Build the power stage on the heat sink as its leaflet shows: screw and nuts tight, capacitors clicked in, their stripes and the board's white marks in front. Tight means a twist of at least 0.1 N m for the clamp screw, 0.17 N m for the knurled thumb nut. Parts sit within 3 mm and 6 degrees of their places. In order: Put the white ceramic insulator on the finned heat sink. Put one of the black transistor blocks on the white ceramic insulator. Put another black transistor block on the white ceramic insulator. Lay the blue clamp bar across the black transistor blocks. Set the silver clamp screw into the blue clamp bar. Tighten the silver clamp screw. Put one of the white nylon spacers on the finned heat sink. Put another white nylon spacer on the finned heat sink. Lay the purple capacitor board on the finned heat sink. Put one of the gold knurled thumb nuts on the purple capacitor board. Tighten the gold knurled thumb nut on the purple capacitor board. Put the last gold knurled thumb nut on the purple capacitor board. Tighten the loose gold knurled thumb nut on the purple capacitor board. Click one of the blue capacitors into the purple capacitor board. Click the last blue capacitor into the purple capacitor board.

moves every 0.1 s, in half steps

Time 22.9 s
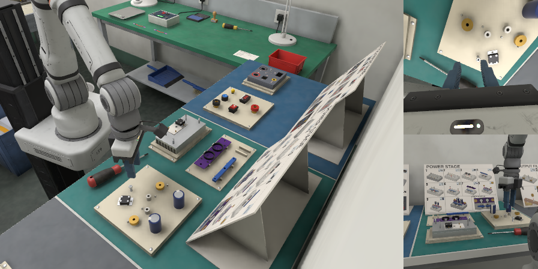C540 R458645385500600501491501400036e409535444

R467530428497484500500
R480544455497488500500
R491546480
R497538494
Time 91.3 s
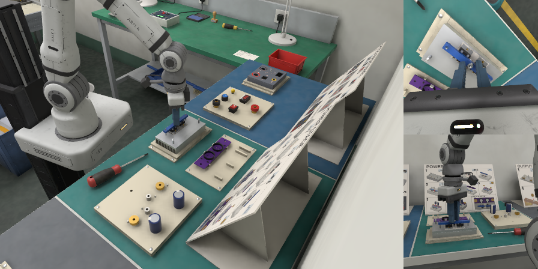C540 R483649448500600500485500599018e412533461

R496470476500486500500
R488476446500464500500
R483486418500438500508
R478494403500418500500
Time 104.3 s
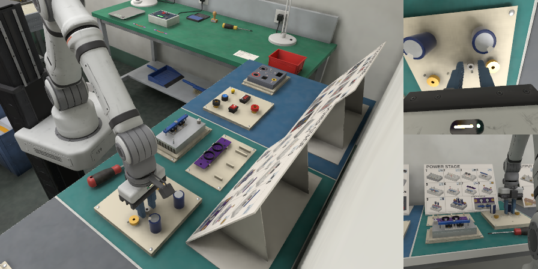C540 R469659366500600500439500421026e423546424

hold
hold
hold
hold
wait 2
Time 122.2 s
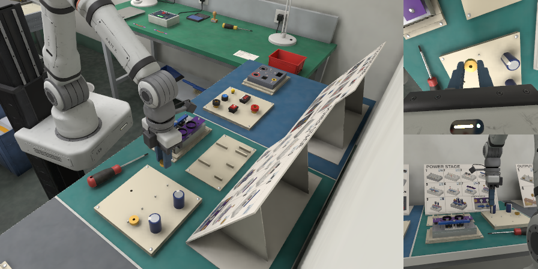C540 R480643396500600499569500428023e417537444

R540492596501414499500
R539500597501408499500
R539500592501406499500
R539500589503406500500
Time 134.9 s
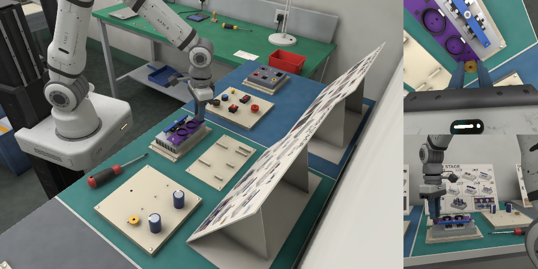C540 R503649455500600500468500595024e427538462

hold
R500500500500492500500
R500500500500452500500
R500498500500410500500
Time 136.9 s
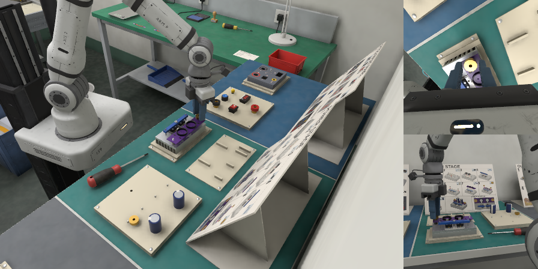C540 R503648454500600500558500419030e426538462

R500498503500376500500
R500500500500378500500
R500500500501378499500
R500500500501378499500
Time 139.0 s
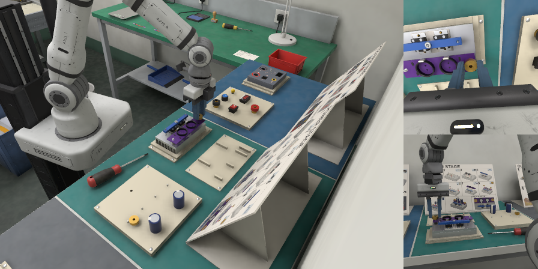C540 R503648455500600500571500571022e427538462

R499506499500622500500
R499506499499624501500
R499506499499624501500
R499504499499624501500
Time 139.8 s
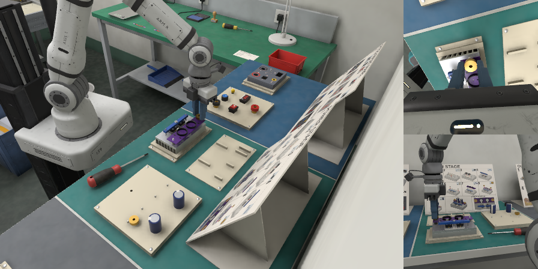C540 R503648455500600499562499422022e427538462

R499504499500624500500
R499504499500624500500
R499504499500624500500
R499504499499624501500
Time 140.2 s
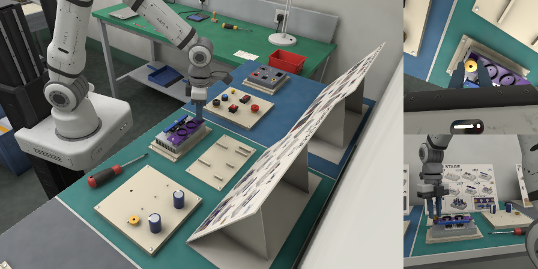C540 R503649455500600500482500402022e427538462

R499504499500624503500
R499504499500624500500
R499504499500624500500
R499504499499624501500
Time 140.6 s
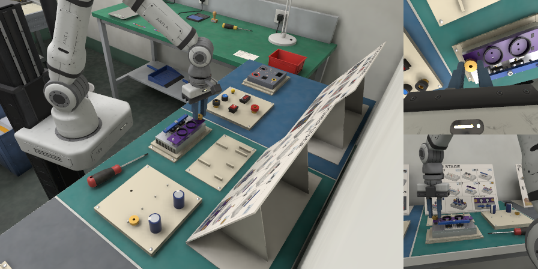C540 R503649455500600500420500439022e427538462

R499504499499624501500
R499504499499622501500
R499504499500622500500
R499504499500624500500
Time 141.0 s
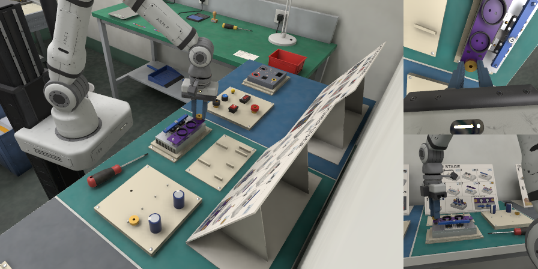C540 R503649455500600500402500519022e427538462

R499504499500624500500
R499504499499624501500
R499504499499616501510
R499504499499578501508
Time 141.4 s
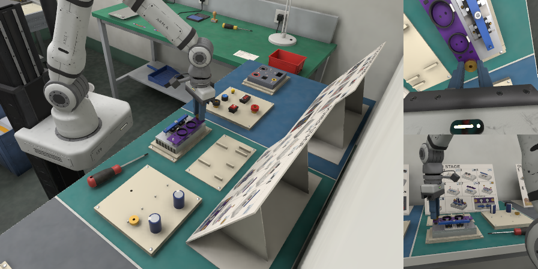C540 R503649455500600500457500590022e427538462

hold
hold
R500500500500494500500
R499498501500454500500
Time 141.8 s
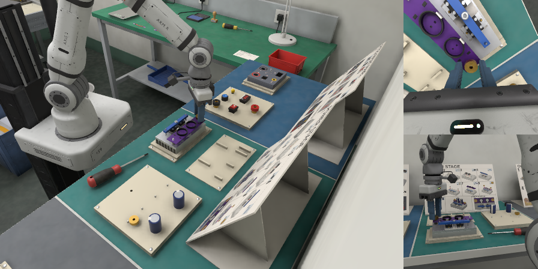C540 R503649455500600500469500595030e427538462

R500496500501410499500
R500496500501384499500
R500498500500378500500
R500500500500378500500
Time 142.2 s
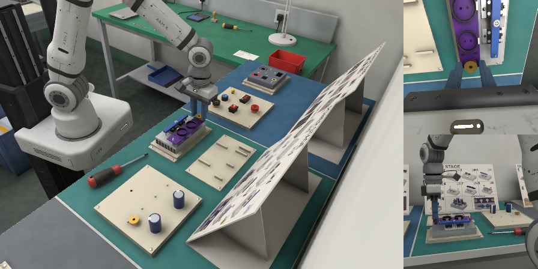C540 R503649455500600500415500553030e427538462

R500500500500378500500
R500500500500378500500
R500500500500376500500
R500500500501378501500
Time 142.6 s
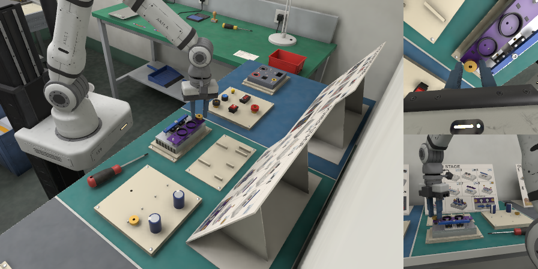C540 R503649455500600500404500471030e427538462

R500500500501378501500
R500500500500378500500
R499500501501378499500
R500498500501378499500
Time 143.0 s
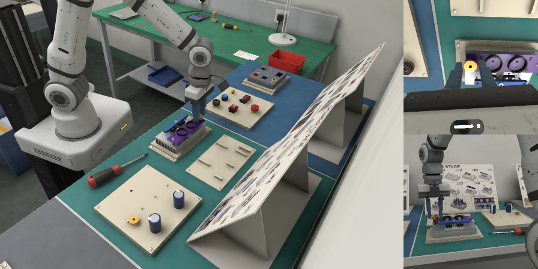C540 R503649455500600500458500409030e427538462

R500500500500378500500
R500500500500378500500
R500500500500378500500
R500498500500378500500
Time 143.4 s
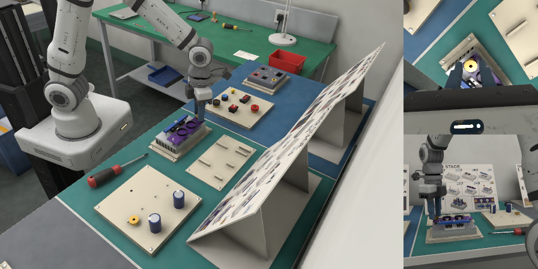C540 R503649455500600500540500408030e427538462

R500500500500378500500
R500500500500378500500
R500500500501378499500
R500500500501378499500
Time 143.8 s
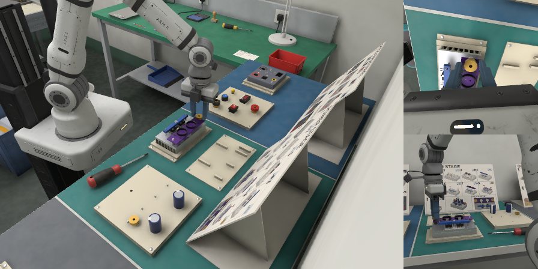C540 R503649455500600500595500469030e427538462

R500500500500378500500
R500500500500378500500
R500500500500378500500
R499500499501378499500
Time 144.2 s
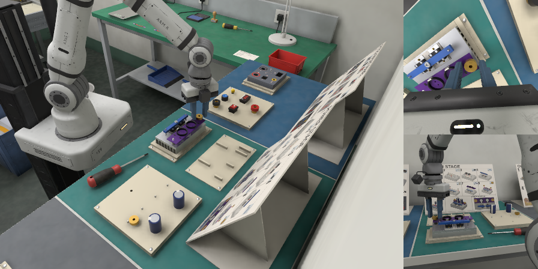C540 R503649455500600500586500551030e427538462

R500500500501384499486
R500500500500424500500
R500500500500468500500
hold
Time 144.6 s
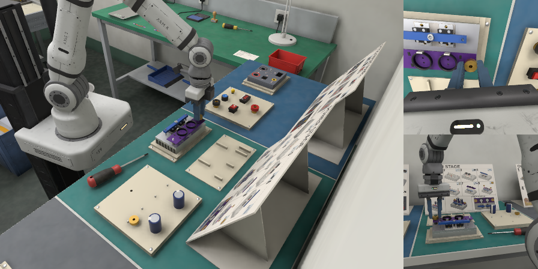C540 R503649455500600500547500588023e427538462

hold
hold
R499500499500548500500
R499500501500594500500
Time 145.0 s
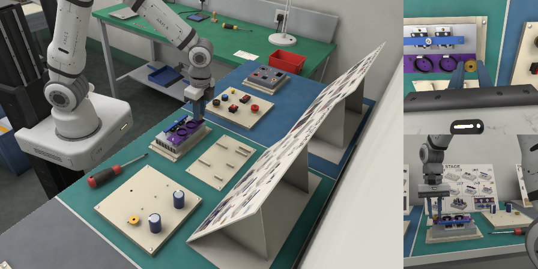C540 R503649455500600500563499577022e427538462

R499500501499620501500
R499500501499622501500
R500500500499624501500
R500500500500622500500
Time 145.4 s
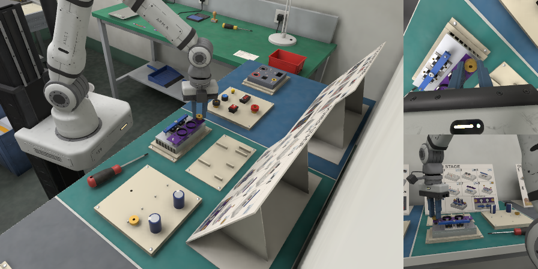C540 R503649455500600500600500504022e427538462

R500500500500622500500
R500500500500622500500
R500500500499622501500
R500500500499622501500
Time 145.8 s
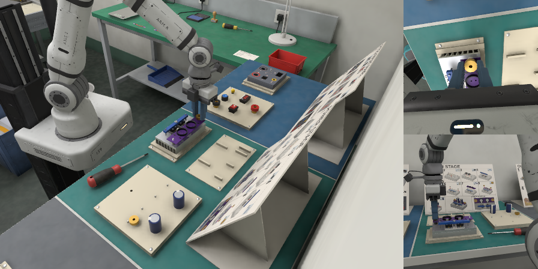C540 R503649455500600499570500428022e427538462

R500500500500622500500
R500500500500622500500
R500500500500624500500
R500500500500624500500
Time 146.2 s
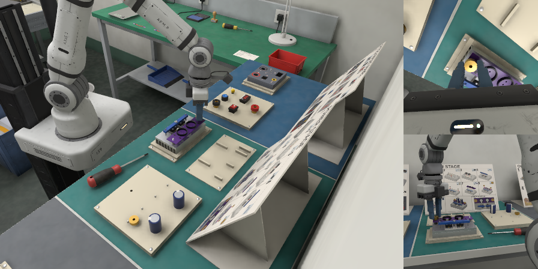C540 R503649455500600500492500400022e427538462

R500500500500622500500
R500500500500622500500
R500500500499622501500
R500500500499622501500
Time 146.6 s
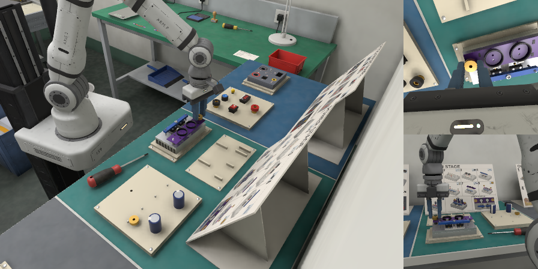C540 R503649455500600500420500440022e427538462

R499500499499622501500
R499500499500622500500
R499500499500622500500
R499500499499622501500
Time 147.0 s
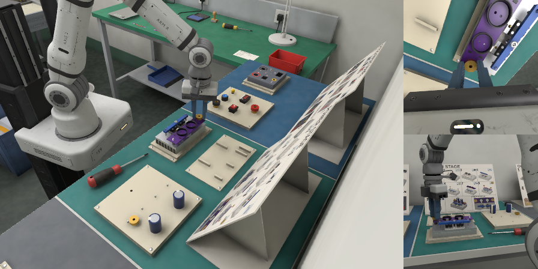C540 R503649455500600501402500520022e427538462

R500500500499622501500
R500500500499622501500
R500500500500622500500
R500500500500616500510
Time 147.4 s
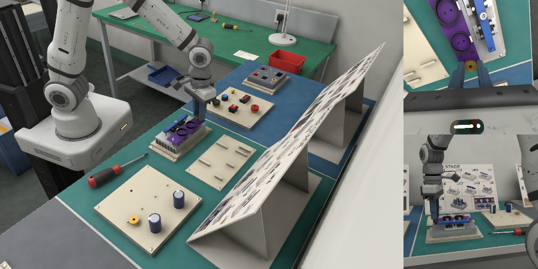C540 R503649455500600501449500586022e427538462

R500500500500576500508
R500500500500532500500
hold
R499500499500492500500
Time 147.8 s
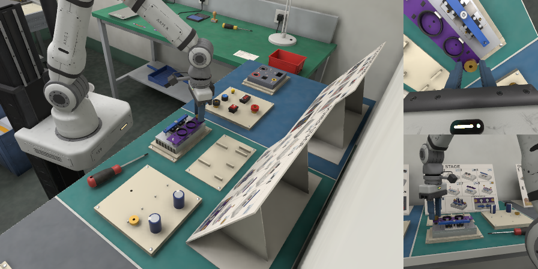C540 R503649455500600501471499596030e427538461

R497498500500452500500
R499496501500408500500
R500496500500382500500
R500498500500376500500
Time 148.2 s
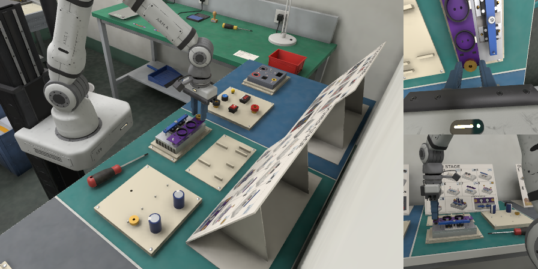C540 R503649455500600500428500569030e427538462

R500500500500376500500
R500500500501376499500
R500500500501376499500
R500500500500376500500
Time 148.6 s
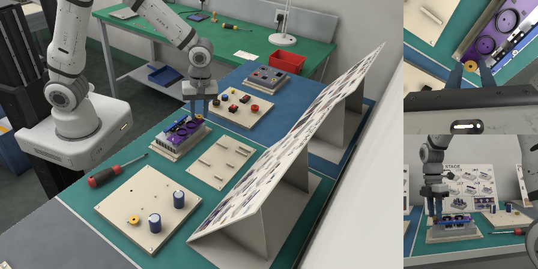C540 R503649455500600500402500480030e427538462

R500500500500376500500
R500500500500376500500
R500500500500378500500
R500498500500376500500
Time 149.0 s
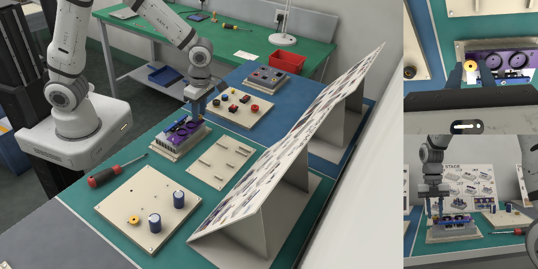C540 R503649455500600500451500413030e427538462

R500500500501376501500
R500500500501376501500
R500500500500376500500
R500498500501376499500
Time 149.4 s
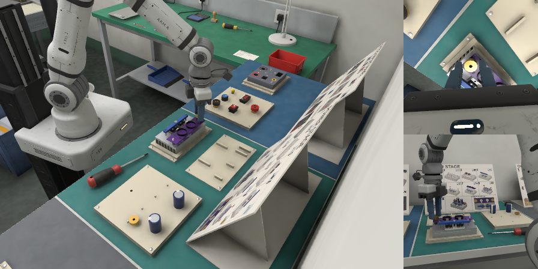C540 R503649455500600500534500406030e427538462

R500498500501376499500
R500500500500378500500
R500500500500376500500
R499500501500376500500
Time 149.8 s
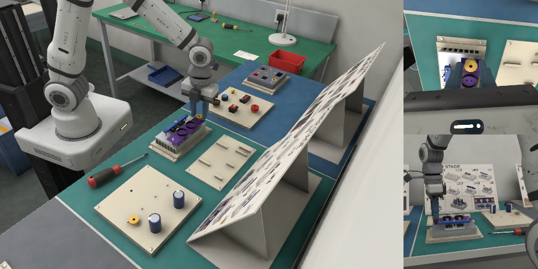C540 R503649455500600500593500464030e427538462

R500502500501376499500
R500502500501384499500
R500502500500424500500
R500500500500468500469
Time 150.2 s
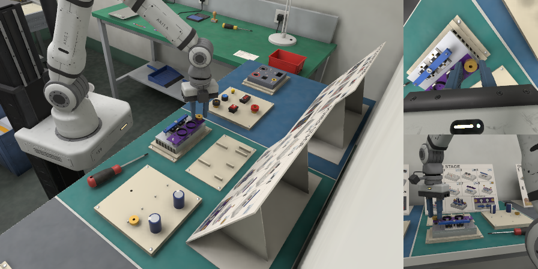C540 R503649455500600500596500529030e427538462

hold
R499500499
hold
hold
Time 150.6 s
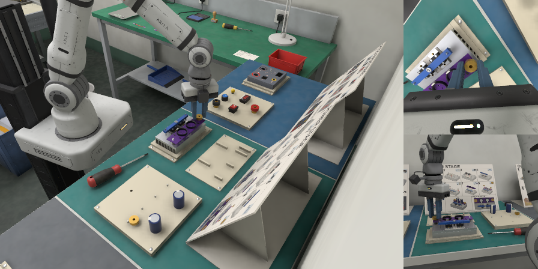C540 R503649455500600500596500529023e427538462

hold
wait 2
R500500500500544500500
R500500500499588501500
R500500500499614501500
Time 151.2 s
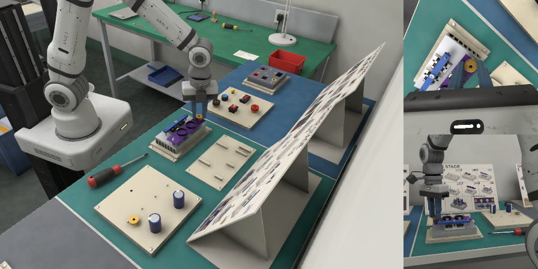C540 R503649455500600500600500501023e427538462

R500500500499616501500
R500500500500616500500
R499500499500614500500
R499500499500614500500
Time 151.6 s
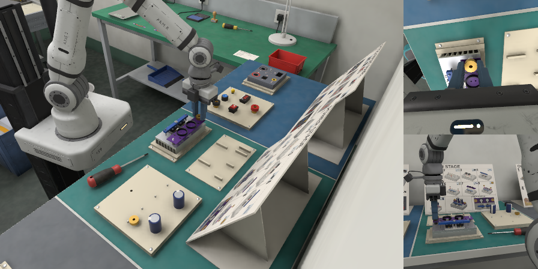C540 R503649455500600500577500437023e427538462

R500500500499616501500
R500500500499616501500
R500500500500616500500
R500500500500616500500
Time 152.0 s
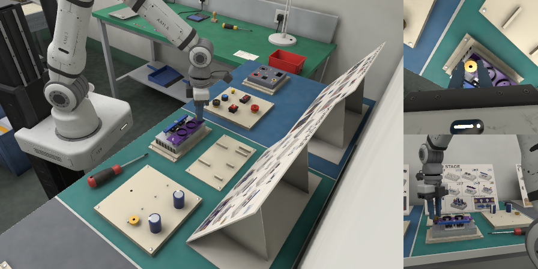C540 R503649455500600500499500400022e427538462

R500500500500616500500
R500500500500614500500
R500500500499610501500
R500500500499588501500
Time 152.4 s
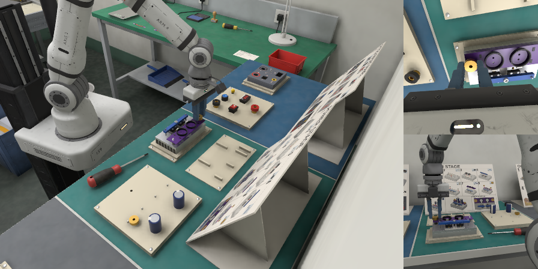C540 R503649455500600500428500430022e427538462

R500500500500562500500
R500500500500546500500
R500500500500542500500
R500500500500542500500
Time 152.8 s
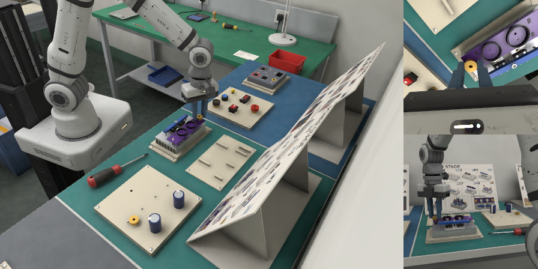C540 R503649455500600500408500462022e427538462

R500500500500542500500
R500500500500542500500
R500500500500544500500
R500500500500544500500
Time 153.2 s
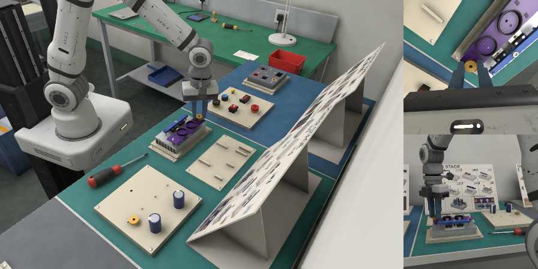C540 R503649455500600500400500490022e427538462

R500500500499542501500
R500500500499532501500
R500500500500490500500
R500500500501480499500
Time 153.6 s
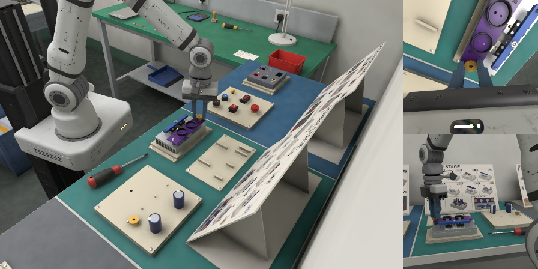C540 R503649455499600500400499510022e427538462

hold
hold
hold
R500500500500510500500
R500500500500520500500
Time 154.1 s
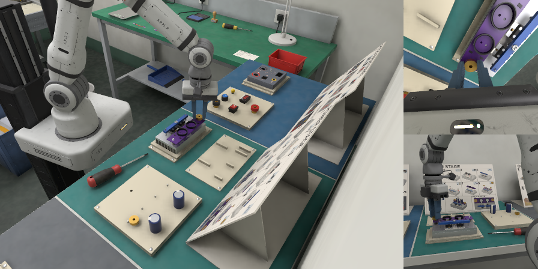C540 R503649455500600500400500502022e427538462

R500500500500522500500
R500500500500516500500
R500500500500510500500
hold
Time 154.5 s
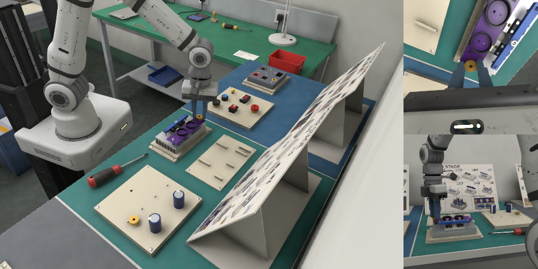C540 R503649455500600500401500513023e427538462

hold
R500500500500504500510
R500500500500502500508
hold
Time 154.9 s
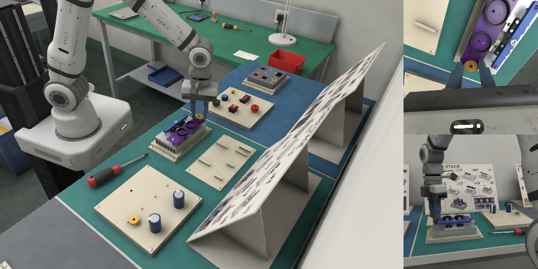C540 R503649455500600500401500514033e427538461

hold
R499496499
R497484497
R494472489500498500500
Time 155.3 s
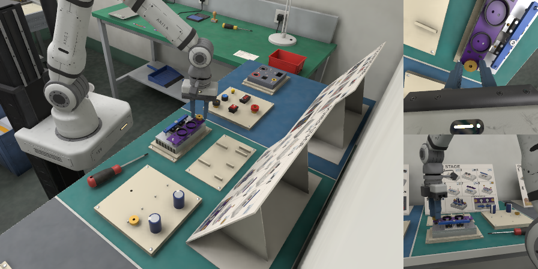C540 R503648454500600500401500514031e426538461

R483472463500486500500
R471482432500472500505
R457492404500458500500
R450496389500448500500
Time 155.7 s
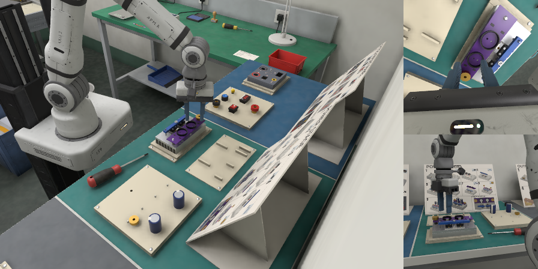C540 R498644443500600501400500497036e421536459

R448498381500438500500
R447500380500432500500
R447502380499426501500
R446500381497424500500
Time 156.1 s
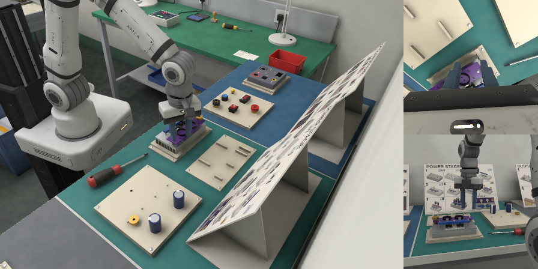C540 R488644419500600501412500453036e418536452

R447500380499424499500
R447500380500424500500
R447500380499422501500
R447500380497424500500
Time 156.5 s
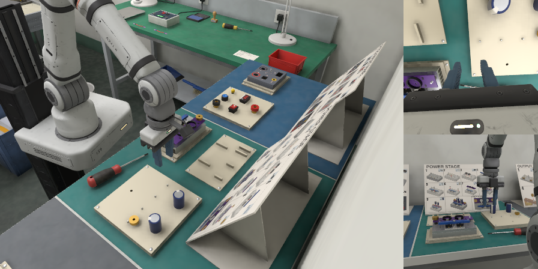C540 R477644395500600501447501415036e416537444

R447500380499428499500
R448502379499432499500
R450504383499440501500
R453508394499448501500
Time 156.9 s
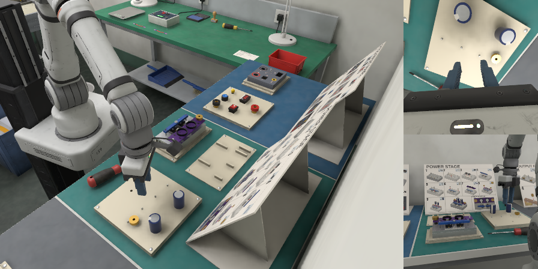C540 R467644371500600501491501400036e416540433

R464526420497460500500
R479544448497472500500
R490548476499486501500
R497540492
